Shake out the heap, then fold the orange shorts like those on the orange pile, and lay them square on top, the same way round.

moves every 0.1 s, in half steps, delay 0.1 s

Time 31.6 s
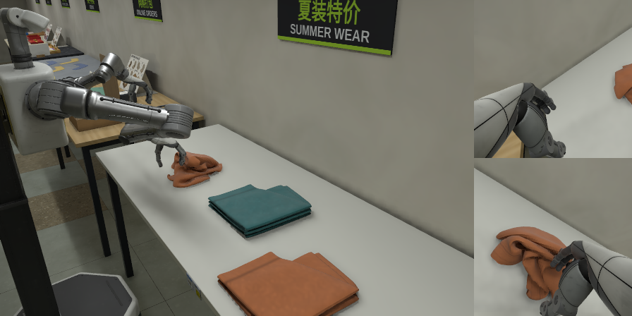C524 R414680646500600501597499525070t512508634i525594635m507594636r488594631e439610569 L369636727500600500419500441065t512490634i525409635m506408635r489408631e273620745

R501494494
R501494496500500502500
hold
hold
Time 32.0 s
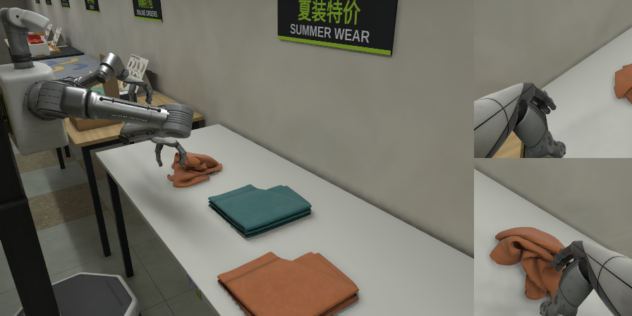C524 R414679645500600500597500525070t512508634i525594635m507594636r488594631e440609568 L369636727500600500419500441065t512490634i525409635m506408635r489408631e273620745

R486508498500502498500t500502500i500499500m500499499r500499500e496508516
R475518502501504496500t501506500i500495500m500495499r500496500e491522527
R472524503501504496500t501509501i500492500m500492500r500492500e489528528
R477528502500504498500t501506500i500490500m500490500r500490500
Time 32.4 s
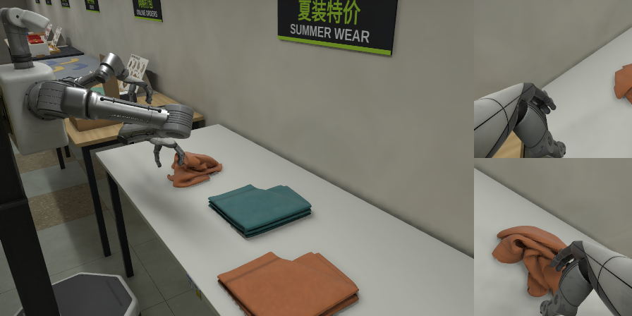C524 R412681645501600501597499523066t512510634i525592635m507592635r488593631e439611571 L369636727500600500419500441065t512490634i525409635m506408635r489408631e273620745

R483528502500504498500t501504500i500495500m500495500r500495500
R490528499501504496500t501503500i500496500m500496500r500496500
R496530499t501503500
R502532499501502496500t500502500m500499500
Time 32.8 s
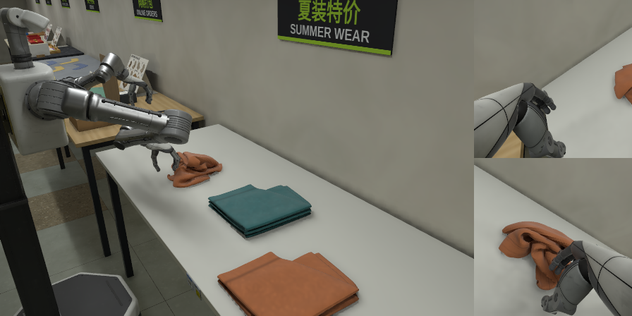C524 R408688646503600501598497520049t513518634i525583635m507583635r488583631e436618575 L369636727500600500419500441065t512490634i525409635m506408635r489408631e273620745

R506530501t501511498i500493499m500497499
R510526502500500498500t500501500i500499500m500499500e497506503
R514526502i500501500e500502500
R515524500m500501501e499504498
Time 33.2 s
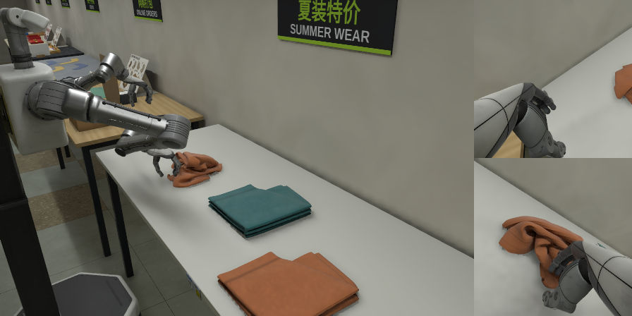C524 R410694647505600501598495520039t514524633i525578635m507580635r488582631e435621575 L369636727500600500419500441065t512490634i525409635m506408635r489408631e273620745

R511516499
hold
Ri500502501m500503501
hold
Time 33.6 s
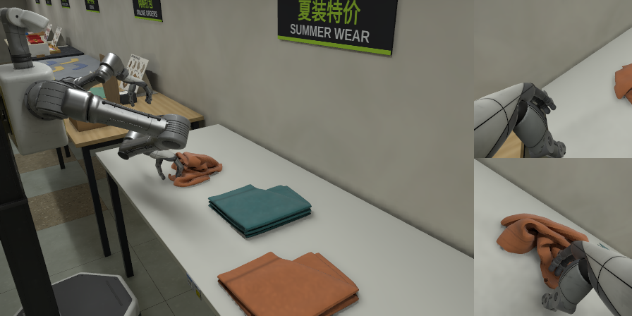C524 R412697647506600501598494520043t514520634i525580635m506579635r488581631e435621575 L369636727500600500419500441065t512490634i525409635m506408635r489408631e273620745

hold
Ri500502500m500503501
Rt500502500i500497500m500499501r500498500
Rt501505501i500494500m500496501r500495500
R499502496t501505500m500496500
Rt501505500i500494500m500495500r500496500
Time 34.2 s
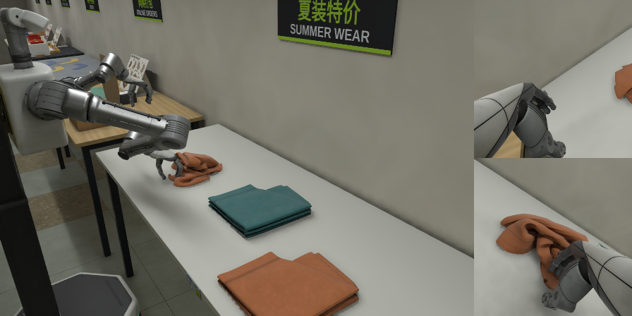C524 R412697647506600501598494520038t514523634i525577636m506577635r488578631e435621575 L369636727500600500419500441065t512490634i525409635m506408635r489408631e273620745

Rt501505500i500494500m500495500r500496500
Ri500494499r500496500
Rt501504500i500493499m500495500r500496500
Rt501504500i500494500m500495500r500496500
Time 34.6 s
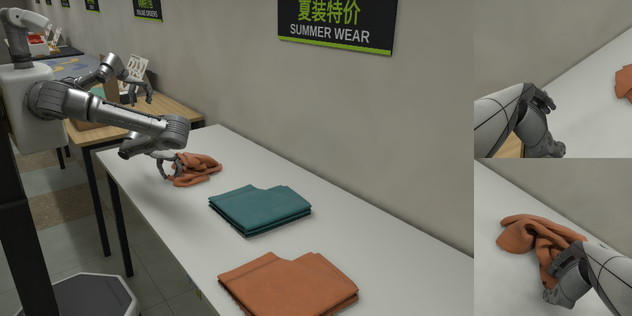C524 R412697647506600501598494520027t515529634i525570635m506572635r488574631e435621575 L369636727500600500419500441065t512490634i525409635m506408635r489408631e273620745

R499504498t501504500m500495500r500496500
Rt501504500i500495500m500495500r500496500
Rt501504500i500494500m500495500r500496500
Rt501505500i500494500m500495500r500496500
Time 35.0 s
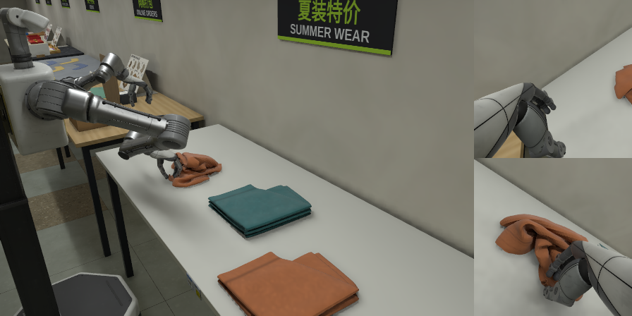C524 R412697647506600501598494520017t516533634i525564636m506568635r488570631e435621575 L369636727500600500419500441065t512490634i525409635m506408635r489408631e273620745

Ri500494500m500495500r500496500
Rt501505500i500493499m500495500r500496501
Rt501505500i500493499m500495500r500496501
Rt501505500i500493499m500495500r500495500
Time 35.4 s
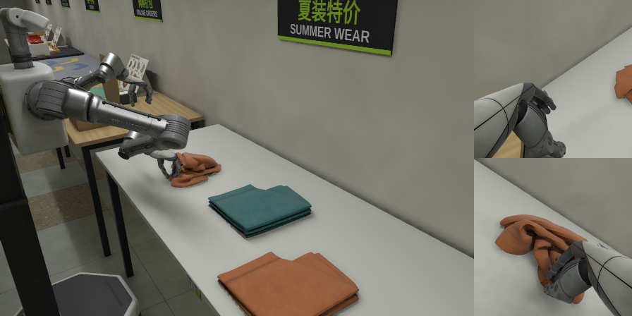C524 R412697647506600501598494520005t516538635i526556636m507562635r488564632e435621575 L369636727500600500419500441065t512490634i525409635m506408635r489408631e273620745

Rt501506500m500495500r500494500
Rt501507500m500495500r500495500
Rt501506498i498497499m500499499r500494500
Rt503522492i496488495m499494497r500492500
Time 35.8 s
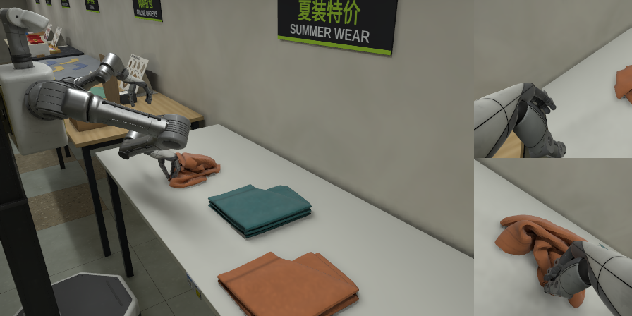C524 R412697647506600501598494520001t516539636i526555636m507558636r489559632e435621575 L369636727500600500419500441065t512490634i525409635m506408635r489408631e273620745

Rt504535484i494481491m499490495
Rt505540480i493477489m499489496r500493497
Rt505540480m500490496r501493496
Rt505538481
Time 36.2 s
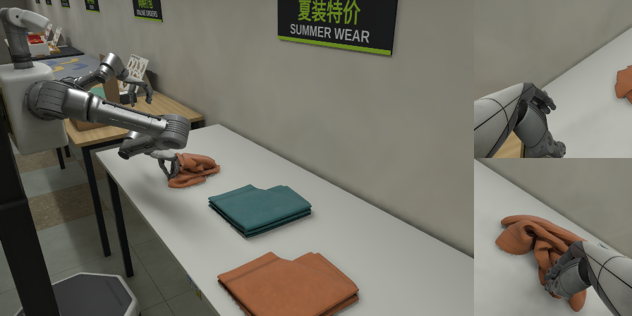C524 R412697647505600501598495520000t517542635i526554636m506555634r488552631e435621575 L369636727500600500419500441065t512490634i525409635m506408635r489408631e273620745

Rt505539480r500498499
Rt505538480
Rt505538480
Rt505538480
Rt505538480
R499496496500498500500t505538480 L507502489
R500478492500490500500t505538480 L520512470500504500500
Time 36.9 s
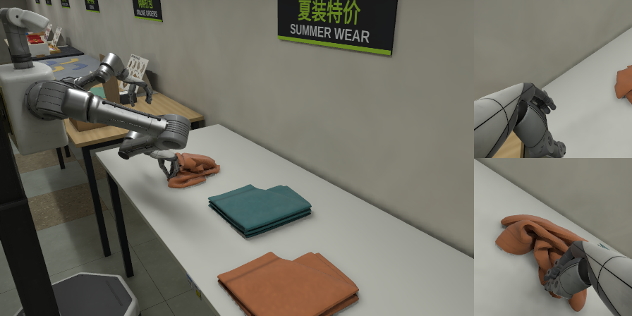C524 R412697647505600501598495520000t517542635i526554636m507555634r489550630e435621574 L369636727500600500419500441065t512490634i525409635m506408635r489408631e274620745

R501464490502482500500t505538480 L532522455500508500500
R503458488502478500500t505538480 L536526447500510500500
R505462489500478500500t505538480e516456477 L534526447500510498500
R505472489500480500500t505538480e514460479 L533528451500510498500
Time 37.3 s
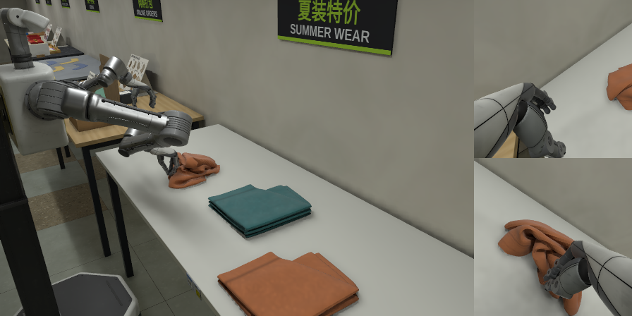C524 R412691646505600502595494531000t517542635i526554636m507555634r489549629e437616571 L375640720500600500417500445065t512490634i525409635m506408635r489408631e281624743

R505478489500480500500t505538480e513464474 L531530452500508500500
R505480489500478502500t505538480 L531532452500508500500
R507482487500478502500t505538480 L533532453500510500500
R507482487502480500500t505538480 L533532453500510500500
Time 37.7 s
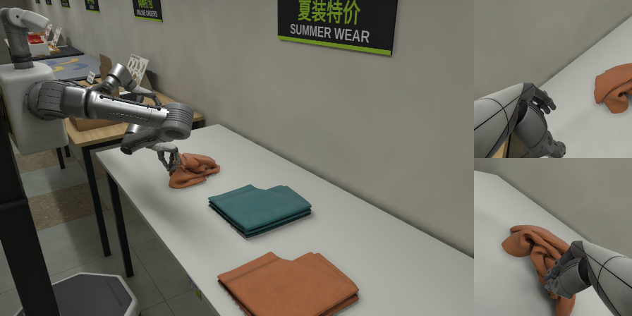C524 R414686644505600502589495545000t517543635i526554636m507555634r489549629e440608565 L382647710500600500413500450065t512490634i525409635m506408635r489408631e290630740

R507484487502480500500t505538480 L531532452500510498500
R507486487500478500500t505538480 L530534454500508498500
R507486487500478500500t505538480 L528538455500508498500
R510486486500480500500t505538480e505466466 L527538457500510498500
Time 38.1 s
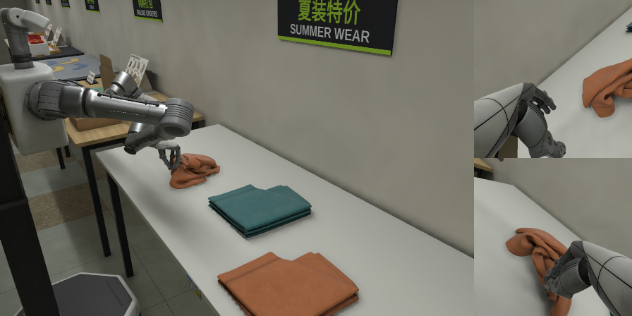C524 R416683641504600503580495560000t517543635i526553635m507555634r489549629e441601556 L391655699500600500410500457065t512490634i525409635m506408635r489408631e299637734

R510488486500480500500t505538480 L525540457501510496500
R510490486500478500500t505538480 L525540457501510496500
R512492486502478500500t505538480 L523542458500510498500
R514492487501480502500t505538480 L523544458500510498500
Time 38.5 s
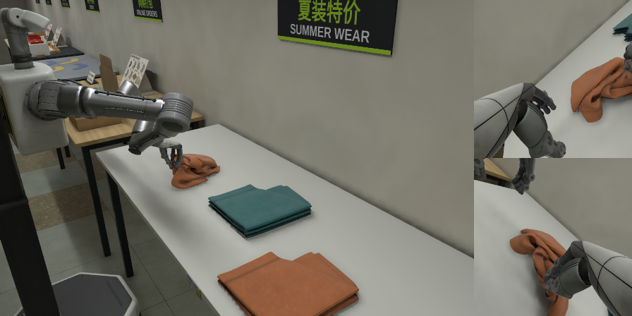C524 R418680639504600504569495572000t517543635i526553635m507555635r489549629e442595548 L397664690501600501407502464065t512490634i525409635m506408635r489408631e303642728

R514494487500480500500t505538480 L523546458499510496500
R512494486500478500500t505538480 L522548460499510496500
R509496488500482500500t505538480 L517542467500508498500
R506496491500490500500t505538480 L509522482
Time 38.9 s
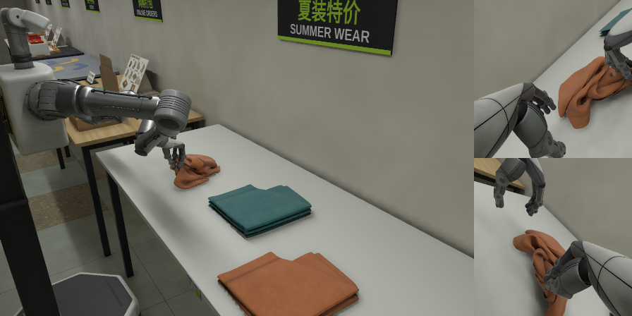C524 R421680636503600504559495581000t517543635i526553635m507555635r489549629e441592543 L401673682503600501405503470065t512490634i525409635m506408635r489408631e306647724

Rt505538480 L501504496500502498500
Rt505538480
Rt505538480 L496498501
Rt505538480
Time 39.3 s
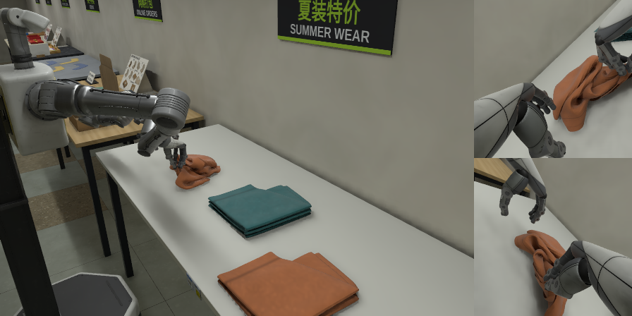C524 R422679635503600504555495583000t517543635i526553635m507555635r489549629e441590540 L403676680503600501404504472065t512490634i525409635m506408635r489408631e306648722

Rt505538480
R496498501t505538480
Rt505538480 L496498501
Rt505538480
Rt505538480
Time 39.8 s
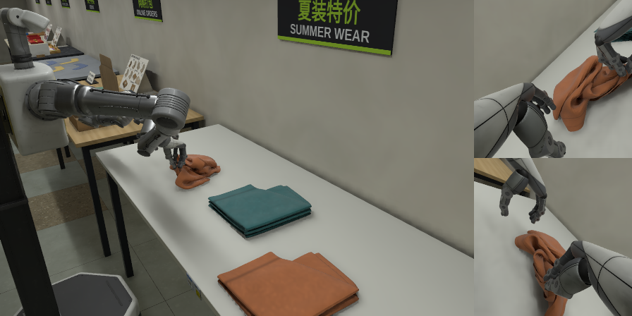C524 R422679635503600504555495583000t517543635i526553635m507555635r489549629e441590541 L403676680503600501404504472065t512490634i525409635m506408635r489408631e306648723

Rt505538480 L498498500
Rt505538480 Lt500499500i500501500m500501500r500501500
Rt505538480 L503508497500502500500t501495500i500505500m500505500r500505500
Rt505538480 L510522492500506498500e503500497
Rt505538480 L513530491500508498500t501495500i500505500m500505500r500505500
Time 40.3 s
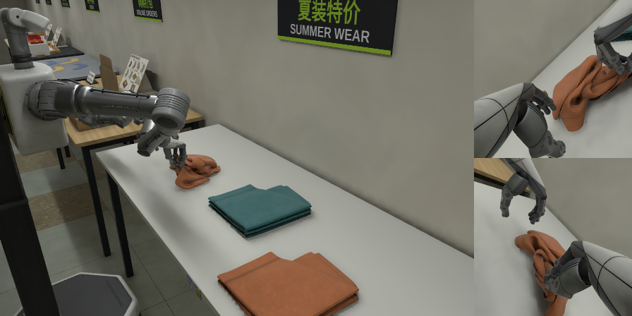C524 R422679636503600504555495583000t517543635i526553635m507555635r489549629e441590541 L403677680503600501404504473059t512487634i525412635m506412635r489411631e306648722

Rt505538480 L512530493499506498500i500501500m500501500r500503500
Rt505538480 L510532494499506498500t501488499i500507500m500503500
Rt505538480 L508532494500508498500t500499500i500501500m500502500r500501500
Rt505538480 L505532495500506498500
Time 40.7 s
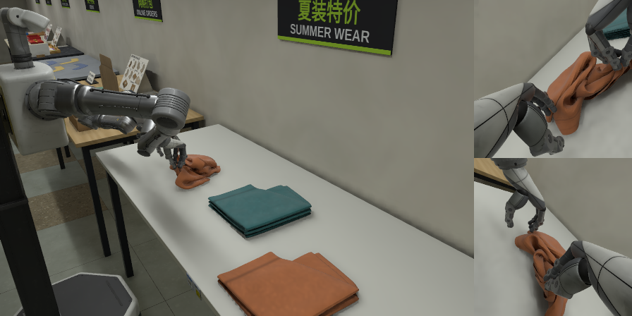C524 R422679636503600504555495583000t517543635i526553635m507555635r489549629e441590541 L406684678505600501403505478046t514478634i525418635m506415635r489415631e306650721

Rt505538480 L503534497
Rt505538480 L502534499
Rt505538480 L502534500
Rt505538480 L500534500
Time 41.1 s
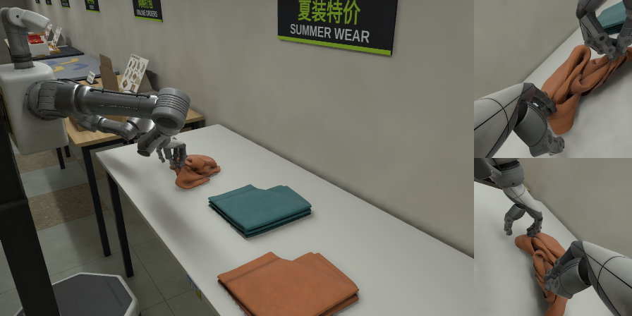C524 R422679635503600504555495583000t517543635i526553635m507555635r489549629e441590541 L408691678505600501402505480050t513482634i525416635m506416635r489415631e305652719

Rt505538480 L498534500
Rt505538480 L498522500e499504498
Rt505538480
Rt505538480
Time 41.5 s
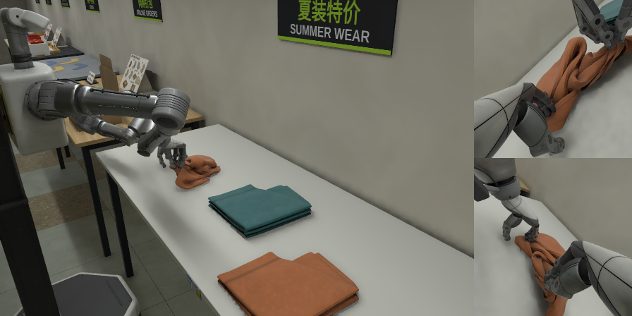C524 R422679635503600504555495583000t517543635i526553635m507555635r489549629e441590541 L408697677505600501402506480050t513483634i525416635m506416635r489415631e304654717

Rt505538480 Lm500499500
Rt505538480
Rt505538480 Li501501500
Rt505538480 Lt500499500i500502500m500501500r500502500
Rt505538480 Lt501495500i500505500m500504500r500505500
Rt505538480
Rt505538480 Lt501496500i500505500m500504500r500505500
Rt505538480 Lt501497500i500505500m500504500r500505500
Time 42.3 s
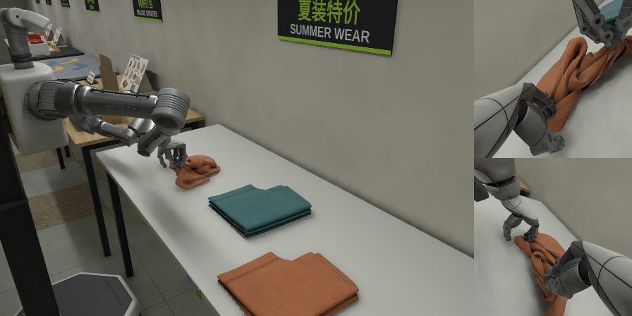C524 R422679635503600504555495583000t517543635i526553635m507555635r489549629e441590541 L408697677506600501402506480044t514479634i525419635m506419635r489419631e304654717

Rt505538480 Lt500497500i500505500r500505500
Rt505538480 Lt500497500i500505500m500504501r500505500
Rt505538480 Lt501497500i500505500m500504501r500505500
Rt505538480 Lt501497500i500505500m500504500r500505500
